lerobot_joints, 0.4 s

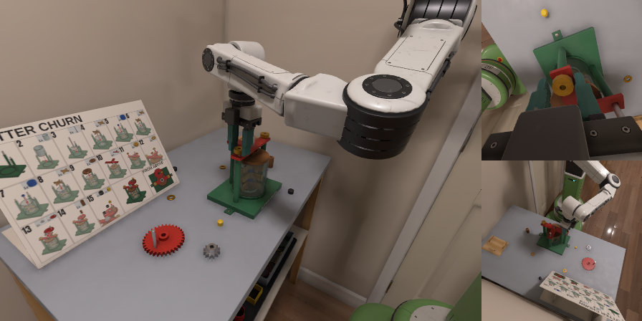R joints -90 68 88 111 -70 -99 -100, 668 210 198, 0 0 -100, 99 -15 0, 37. Torso joints 580. Base. Camera 359 724 472, 45 -76 -46, -84 -53 6
{"j1.pos": -89.6, "j2.pos": 68.2, "j3.pos": 88.3, "j4.pos": 110.6, "j5.pos": -70.0, "j6.pos": -99.3, "j7.pos": -100.3, "grip.pos": 39, "t1.pos": 579.6, "forward.pos": 0.0, "left.pos": 0.0, "turn_left.pos": 0.0}

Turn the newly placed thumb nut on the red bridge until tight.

{"j1.pos": -89.7, "j2.pos": 67.9, "j3.pos": 88.3, "j4.pos": 110.4, "j5.pos": -69.9, "j6.pos": -99.1, "j7.pos": -147.4, "grip.pos": 39, "t1.pos": 580.5, "forward.pos": 0.0, "left.pos": -0.1, "turn_left.pos": 0.0}
